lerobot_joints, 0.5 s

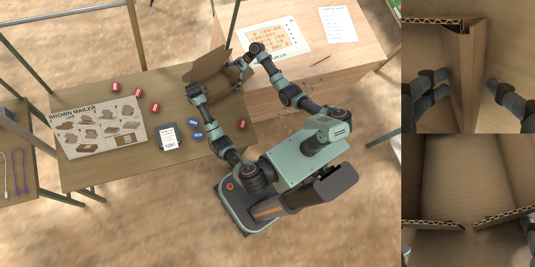R joints 48 2 50 43 -96 6, 647 -101 25, 0 66 -75, 100 -3 -2, 126, tips 0 -87 138, 12 84 141, -12 75 146. L joints 38 -7 78 12 -102 -83, 637 118 40, 21 -31 -93, 3 95 -31, 46, tips 0 32 145, 12 -30 147, -12 -31 146. Torso joints 694. Base. Camera 40 595 1601, 24 -22 -95, -54 -84 6
{"right_j1.pos": 47.7, "right_j2.pos": 1.8, "right_j3.pos": 50.0, "right_j4.pos": 42.8, "right_j5.pos": -96.3, "right_j6.pos": 6.4, "right_grip.pos": 100, "right_thumb_x.pos": 0.0, "right_thumb_y.pos": -87.4, "right_thumb_z.pos": 138.1, "right_index_x.pos": 11.5, "right_index_y.pos": 84.3, "right_index_z.pos": 141.3, "right_middle_x.pos": -11.5, "right_middle_y.pos": 74.9, "right_middle_z.pos": 145.7, "left_j1.pos": 37.8, "left_j2.pos": -6.6, "left_j3.pos": 77.5, "left_j4.pos": 12.1, "left_j5.pos": -101.8, "left_j6.pos": -82.7, "left_grip.pos": 36, "left_thumb_x.pos": 0.0, "left_thumb_y.pos": 32.0, "left_thumb_z.pos": 145.4, "left_index_x.pos": 11.5, "left_index_y.pos": -30.4, "left_index_z.pos": 146.6, "left_middle_x.pos": -11.5, "left_middle_y.pos": -31.4, "left_middle_z.pos": 146.2, "t1.pos": 694.5, "forward.pos": 0.0, "left.pos": 0.0, "turn_left.pos": 0.0}

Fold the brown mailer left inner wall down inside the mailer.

{"right_j1.pos": 48.1, "right_j2.pos": 1.8, "right_j3.pos": 49.0, "right_j4.pos": 42.6, "right_j5.pos": -96.4, "right_j6.pos": 6.5, "right_grip.pos": 100, "right_thumb_x.pos": 0.0, "right_thumb_y.pos": -85.7, "right_thumb_z.pos": 139.1, "right_index_x.pos": 11.5, "right_index_y.pos": 77.9, "right_index_z.pos": 144.7, "right_middle_x.pos": -11.5, "right_middle_y.pos": 76.7, "right_middle_z.pos": 145.0, "left_j1.pos": 37.7, "left_j2.pos": -5.6, "left_j3.pos": 77.9, "left_j4.pos": 13.0, "left_j5.pos": -102.1, "left_j6.pos": -82.9, "left_grip.pos": 35, "left_thumb_x.pos": 0.0, "left_thumb_y.pos": 32.0, "left_thumb_z.pos": 145.4, "left_index_x.pos": 11.5, "left_index_y.pos": -28.2, "left_index_z.pos": 146.5, "left_middle_x.pos": -11.5, "left_middle_y.pos": -31.8, "left_middle_z.pos": 146.5, "t1.pos": 694.3, "forward.pos": 0.0, "left.pos": -0.1, "turn_left.pos": 0.0}
